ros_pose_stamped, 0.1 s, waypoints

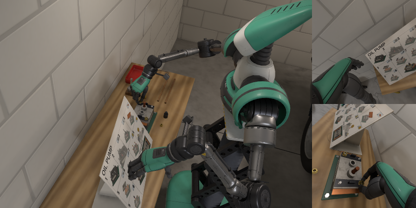R 472 -146 87, 0 0 -100, 60 80 0, 1, tips 16 34 123, 16 57 124, 6 44 68, -10 40 60, -21 39 54. L 372 466 342, 0 0 -100, -100 0 0, 96, tips 15 12 123, 21 -106 124, 4 -106 125, -13 -107 122, -28 -104 102. Base. Camera 390 1023 1132, 0 -74 -67, -99 -9 11
right_pose: {position: {x: 0.4720, y: -0.1465, z: 0.0873}, orientation: {x: 0.317, y: 0.948, z: -0.002, w: 0.000}}
right_gripper: {position: 0.0011}
right_thumb: {thumb_x: 0.0157, thumb_y: 0.0339, thumb_z: 0.1232}
right_index: {index_x: 0.0162, index_y: 0.0565, index_z: 0.1236}
right_middle: {middle_x: 0.0063, middle_y: 0.0436, middle_z: 0.0678}
right_ring: {ring_x: -0.0098, ring_y: 0.0401, ring_z: 0.0597}
right_little: {little_x: -0.0209, little_y: 0.0392, little_z: 0.0543}
left_pose: {position: {x: 0.3721, y: 0.4656, z: 0.3424}, orientation: {x: -0.707, y: 0.707, z: 0.000, w: 0.001}}
left_gripper: {position: 0.0960}
left_thumb: {thumb_x: 0.0150, thumb_y: 0.0120, thumb_z: 0.1231}
left_index: {index_x: 0.0211, index_y: -0.1056, index_z: 0.1242}
left_middle: {middle_x: 0.0040, middle_y: -0.1062, middle_z: 0.1253}
left_ring: {ring_x: -0.0126, ring_y: -0.1069, ring_z: 0.1215}
left_little: {little_x: -0.0281, little_y: -0.1044, little_z: 0.1022}
base: {forward: 0.0000, left: 0.0000, turn_left: 0.000}

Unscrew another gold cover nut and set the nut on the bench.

right_pose: {position: {x: 0.4723, y: -0.1454, z: 0.0866}, orientation: {x: -0.014, y: 1.000, z: 0.000, w: -0.002}}
right_gripper: {position: 0.0000}
right_thumb: {thumb_x: 0.0171, thumb_y: 0.0480, thumb_z: 0.1184}
right_index: {index_x: 0.0183, index_y: 0.0446, index_z: 0.1191}
right_middle: {middle_x: 0.0063, middle_y: 0.0435, middle_z: 0.0658}
right_ring: {ring_x: -0.0099, ring_y: 0.0406, ring_z: 0.0579}
right_little: {little_x: -0.0207, little_y: 0.0391, little_z: 0.0531}
left_pose: {position: {x: 0.3725, y: 0.4653, z: 0.3424}, orientation: {x: -0.707, y: 0.707, z: 0.000, w: 0.000}}
base: {forward: -0.0002, left: 0.0000, turn_left: 0.000}
